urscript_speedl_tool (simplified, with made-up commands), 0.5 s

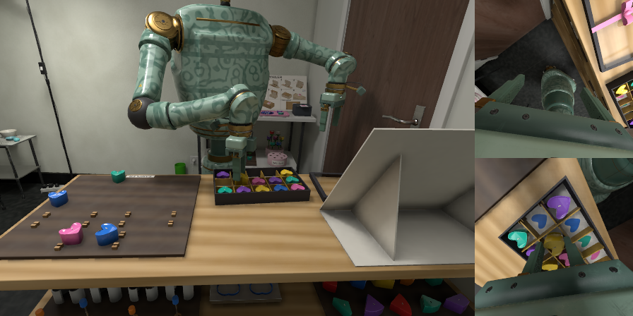R 13 310 661, 1 100 0, 31 0 95, 40. L 351 218 906, -1 100 0, -66 -1 -75, 110. Base. Camera 366, 1 37 93, 100 -2 0

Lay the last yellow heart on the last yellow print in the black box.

right: speedl(in_tool([-0.001, 0.000, 0.024, 0.00, 0.01, 0.00]), a=5)
right: rq_move(129)
left: speedl(in_tool([0.000, 0.000, 0.000, 0.00, 0.00, 0.00]), a=5)
left: rq_move(0)
set_base([0.000, 0.000, 0.000])
